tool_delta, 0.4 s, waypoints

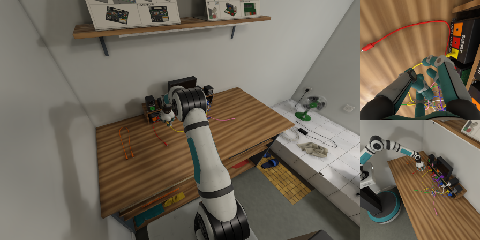R -100 734 762, -9 97 23, 63 -13 77, 35, tips 0 28 100, 21 -7 146, 14 20 147, -14 20 147, -21 -7 147. Base. Camera 835, 0 68 73, 100 0 0

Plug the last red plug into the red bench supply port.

R471469497504488551499t500500500i500500500m500500500r500500500l500500500 B500500500
